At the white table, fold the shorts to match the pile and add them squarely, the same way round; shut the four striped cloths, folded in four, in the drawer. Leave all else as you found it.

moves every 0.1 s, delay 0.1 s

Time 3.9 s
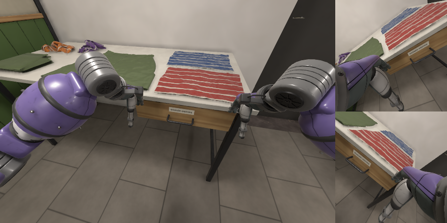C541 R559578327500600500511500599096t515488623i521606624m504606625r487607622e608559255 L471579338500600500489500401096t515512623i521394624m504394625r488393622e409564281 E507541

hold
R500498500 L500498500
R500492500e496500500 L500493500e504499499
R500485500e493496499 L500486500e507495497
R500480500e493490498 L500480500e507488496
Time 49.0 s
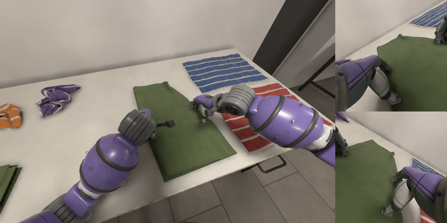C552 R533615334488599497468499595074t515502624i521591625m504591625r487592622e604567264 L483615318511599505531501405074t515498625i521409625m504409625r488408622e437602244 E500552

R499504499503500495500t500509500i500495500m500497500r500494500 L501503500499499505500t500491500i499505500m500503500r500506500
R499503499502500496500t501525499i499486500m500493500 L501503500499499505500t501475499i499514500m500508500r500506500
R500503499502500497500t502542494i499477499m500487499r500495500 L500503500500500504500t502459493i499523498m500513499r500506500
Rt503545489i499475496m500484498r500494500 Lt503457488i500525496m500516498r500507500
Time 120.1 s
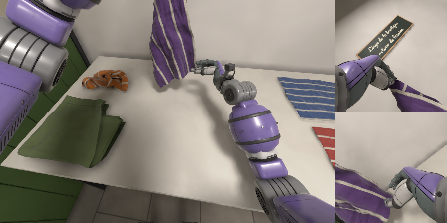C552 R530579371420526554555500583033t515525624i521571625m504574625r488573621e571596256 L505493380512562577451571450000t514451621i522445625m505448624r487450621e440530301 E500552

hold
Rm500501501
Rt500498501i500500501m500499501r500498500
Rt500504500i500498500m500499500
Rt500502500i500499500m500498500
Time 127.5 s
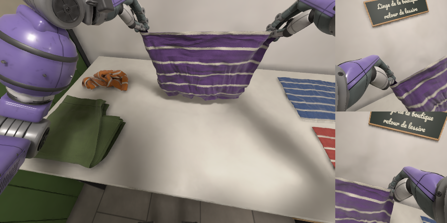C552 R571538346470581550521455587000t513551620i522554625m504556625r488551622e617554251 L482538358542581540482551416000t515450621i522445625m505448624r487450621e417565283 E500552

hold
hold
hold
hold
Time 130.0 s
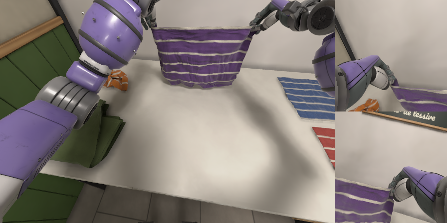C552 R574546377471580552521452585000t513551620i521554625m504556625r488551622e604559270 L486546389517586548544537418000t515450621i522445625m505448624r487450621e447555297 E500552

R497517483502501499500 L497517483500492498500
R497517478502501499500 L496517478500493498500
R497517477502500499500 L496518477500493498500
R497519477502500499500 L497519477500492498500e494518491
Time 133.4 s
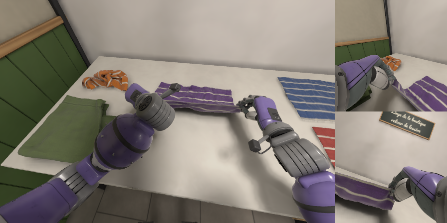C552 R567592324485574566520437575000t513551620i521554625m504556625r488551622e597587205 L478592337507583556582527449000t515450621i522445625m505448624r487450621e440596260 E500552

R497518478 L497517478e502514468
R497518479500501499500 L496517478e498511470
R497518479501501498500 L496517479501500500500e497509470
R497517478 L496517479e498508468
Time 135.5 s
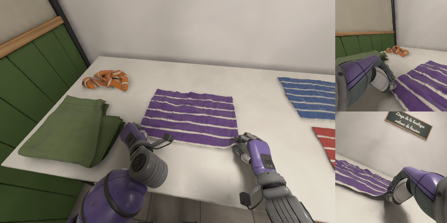C552 R565613300490575565517437576013t516532625i521560625m504561625r488560621e575584176 L474611313508582557582527450012t515467625i521440625m504440625r487440621e435604228 E500552

R503499498496499501500t499500499i500501500m500502500r500502500 L497501499498501501500t500500499i500498500m500499500r500498500
R510496496493499501500t499496499i500505500m500506500r500506500 L492499500496504503500t500505500i500494500m500494500r500494500
R515493495489499501500t500498500i500502500m500502500r500502500 L486497500493507505500t500501500i500498500m500498500r500498500
R514492497488499501500t500494500i500506500m500506500r500506500 L486496501492509506500t500506500i500494500m500494500r500494500e479494509
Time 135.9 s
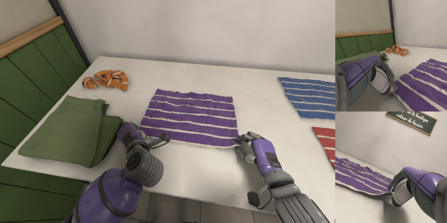C552 R568612298488580558517444581021t515529624i521565625m504566625r488566621e584580177 L471611312508584553579527446021t515471625i521435625m504435626r487435621e433604228 E500552

R511491499489499500500t500497500i500503500m500502500r500503500e543474517 L488494504492511506500t500502500i500499500m500499500r500498500
R507491504490500500500t500495500i500505500m500505500r500505500 L494492508493513505500t500505500i500495500m500495500r500495500
R503491508492500499500t500498500i500502500m500502500r500502500 L498491510494514505500t500502500i500499500m500498500r500499500
R501491509493500499500t500496500i500504500m500504500r500504500 L500491511495515505500t500505500i500495500m500495500r500496500
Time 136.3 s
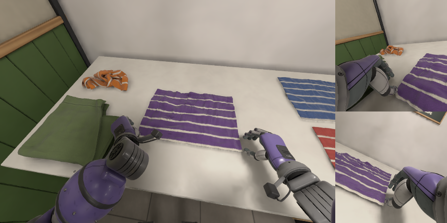C552 R572608298487589544517458589031t515524624i521570625m504570625r487571622e602570184 L468609314508590542566526430030t515475625i521431625m504431625r487430621e425601232 E500552

R501492509493500498500r500502500 L501491511495515505500t500502500i500498500m500499500r500499500
R502491509493500498500t500496500i500503500m500503500r500503500 L501490511494515505500t500504500i500496500m500496500r500496500
R502491509493500499500i500502500m500502500r500502500 L501490511494515504500t500502500i500499500m500498500r500498500
R501492510493499499500t500497500i500503500m500503500r500503500 L501491511494515504500t500504500i500496500m500496500r500496500
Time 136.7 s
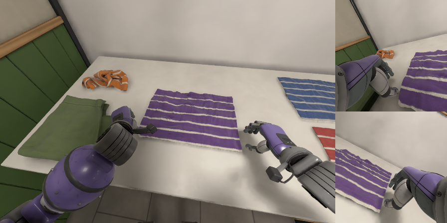C552 R572604301489593535516467593038t515520624i521574625m504574625r487574622e611565195 L468605318510594532546524415037t515479625i521427625m504427626r487427622e419597240 E500552

R501492509492499498500 L500491511495515505500t500502500i500498500m500499500r500498500e487487520
R501492509492500498500t500497500i500503500m500503500r500503500 L500490512495515505500t500504500i500496500m500497500r500496500e487485521
R501491509493500499500 L501490511494514504500t500502500i500499500m500498500r500498500
R501493507494500499500t501498500i500502500m500502500r500502500 L501492509495512503500t500503500i500498500m500497500r500497500
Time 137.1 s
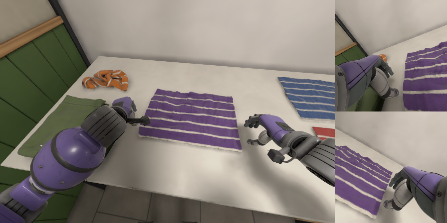C552 R573601305491597524515478596045t514517624i521577625m504577625r487577622e619559208 L468601323509597522524519405044t515483625i521423625m504424626r487423622e414591248 E500552

R501495505496500499500 L500495506497509503500
R501497503 L500498503r500499500
Rt500499500 Li500499500
R500500500500500500500
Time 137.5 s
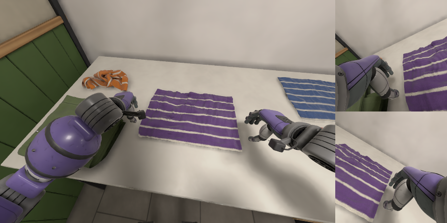C552 R573599307492598519514483597047t515516624i521578625m504578625r487579622e622555215 L468599325507598517513516402048t515485625i521422625m504422626r487421621e412588253 E500552

hold
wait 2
R498502508499500500500 L505502506498503500500
R497505516497500500500r500501500 L510505513497505501500
R498507524495501499500e499507532 L514507519496507501500
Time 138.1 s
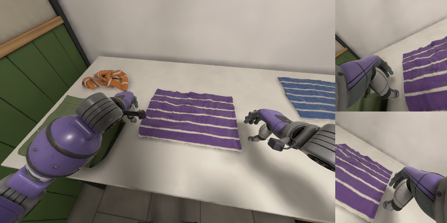C552 R573600308492598518514483598048t515515624i521578625m504578625r487579622e622555217 L469599326508598516512515402048t515485625i521422625m504422626r487421621e413588254 E500552

R497508527495501499500e490524530 L516508522496509501500
R495508530495500499500t500499500i500501500m500501500e485531531 L518508524496510501500i500499500m500499500r500499500
R494509534494500499500 L520509526495510502500
R494511534494500499500 L520512526495510502500
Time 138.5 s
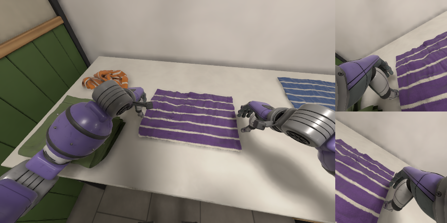C552 R571603319494599510515491598048t515515624i521578625m504579625r487579622e619563231 L476603335507599508499508400048t515485625i521422625m504421626r487421621e418587262 E500552

R494515531495500499500 L518516524496509501500
R496518521497500499500 L512519517498507500500
R498518510 L506519507
R500514502 L501515501500501500500
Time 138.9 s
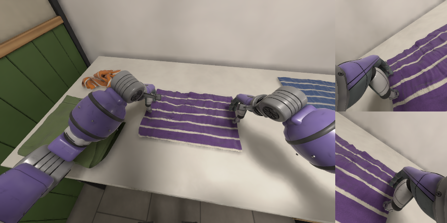C552 R569610331495600502515499599049t515514624i521579625m504579625r487579622e610572243 L483610344505600501486502401049t515485625i521421625m504421626r487420621e425585269 E500552

R500508499 L500508499
hold
hold
L499500500
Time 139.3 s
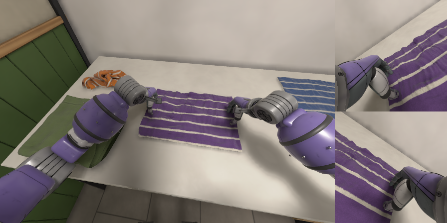C552 R569614332495600502515498599050t515514624i521579625m504579625r487579622e609574243 L484614345505600501485502401049t515485625i521421625m504421626r487420621e425586269 E500552

hold
hold
L499500500
hold
hold
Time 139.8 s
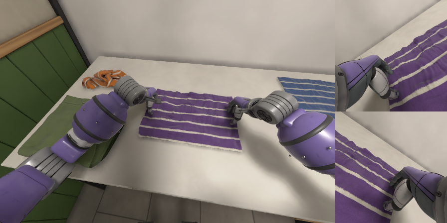C552 R569614332495600503515498599050t515514624i521579625m504579625r487579622e609574243 L483614345505600501485502401049t515485625i521421625m504421626r487420621e425586268 E500552

hold
R500503500 L500503500
R500506500 L500506500
R500507500 L500507500
R500506500 L500506500
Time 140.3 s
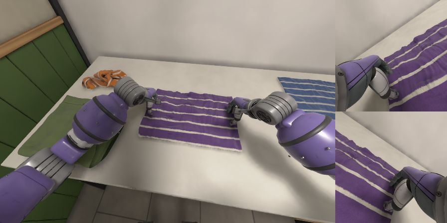C552 R569615332495600503515498599050t515514624i521579625m504579625r487579622e609575243 L483615345505600501485502401049t515485625i521421625m504421626r487420621e425586268 E500552

R500504500
L500503500
Lt501501500
Lm501500500
Rt500501500r500499500 Lt501499500i500501500r500502500
Rt500506500i500497500m500499500r500494500 Lm500501500
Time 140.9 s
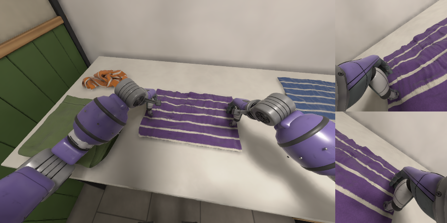C552 R569616332495600503515498599050t515514624i521579625m504579625r487579622e609575243 L483616345505600501485502401049t515485624i521421625m504421625r487420621e425587268 E500552

Rt501512499i500493500m500497500 Lt500493500i500504500m500502500r500506500
Rt501516498i500491499m500495499 Lt501488498i500506499m500504499
Rt501517497i500491498m500494499r500497500 Lt501483497i499509499m500505499r500504500
Rt501514497i500491498m500493499r500496500 Lt502475493i499514497m500509498r500504500
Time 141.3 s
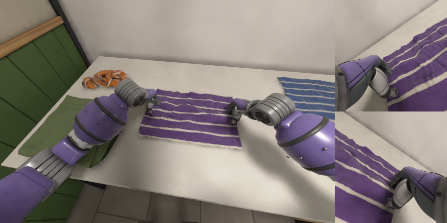C552 R569616332495600503515498599031t516527623i521571625m504576624r487574622e609575243 L483616345505600501485502401038t515478623i521426625m504423625r487426622e425587268 E500552

Rt500505499i500496499m500495500r500495500 Lt501484496i500510498m500507499r500504500
Rt499498501i500499501r500495500 Lt499515503i501493501m500498501r500497500
Rt499495502i500501501m500498501r500496500 Lt498519505i501491502m500497502r500498500
Rt499494502i500502501m500500501r500499500 Li500493502m500497503
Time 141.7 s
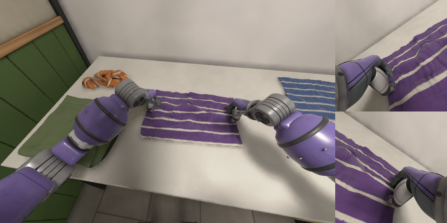C552 R569616332495600503515498599019t516534622i521566624m504570624r487568622e609575242 L483616345506600501485502401025t516470622i521431624m504429624r487427622e425587268 E500552

Rt499492502i500504501m500501501r500504500 Lt500507502
Rt499490502i500506501m500503501r500506500 Lm500498502
Rt499490501 Lt500504501
Rt500490501m500503501 Lm499497501
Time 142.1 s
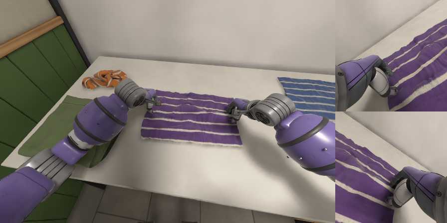C552 R569616332495600503515498599029t515527624i521571625m504571625r487571622e609575243 L483616345506600501485502401034t515477624i521427626m504429626r487427622e425587268 E500552

Rt500492501 Lt500504501
Rt500493501 Lt500505501
Rt500499501i500498500m500498501r500498500 Lt500501500i500503500m500501500r500503500
Rt501510499i500494499m500497500r500494500 Lt501493498i500505499m500503499r500507500
Rt502522494i499488497m500494498 Lt501486497i500508499m500505499r500507500
